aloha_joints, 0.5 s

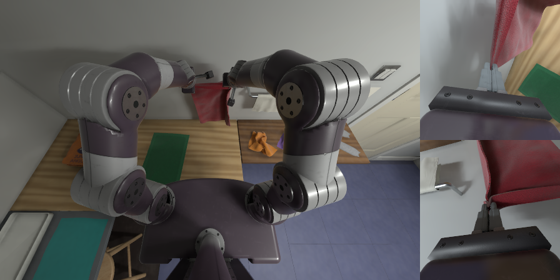R joints -15 5 21 99 -47 15 57, 564 -99 1218, 71 0 -70, 1 100 0, 7. L joints -16 3 28 94 -43 17 144, 564 87 1213, 70 0 -71, -71 0 -70, 4. Torso joints 792. Base. Head 0 60. Camera 8 0 1654, 50 0 -87, 0 -100 0
[-0.286, 0.047, 0.481, 1.638, -0.751, 0.296, 2.508, 0.05, -0.257, 0.088, 0.367, 1.734, -0.824, 0.256, 0.994, 0.07, 0.792, 0.000, 0.000, 0.000, 0.000, 1.049]

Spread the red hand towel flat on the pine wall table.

[-0.287, 0.034, 0.503, 1.634, -0.782, 0.289, 2.539, 0.00, -0.257, 0.085, 0.371, 1.732, -0.831, 0.259, 0.999, 0.05, 0.792, 0.000, 0.000, 0.000, 0.000, 1.049]
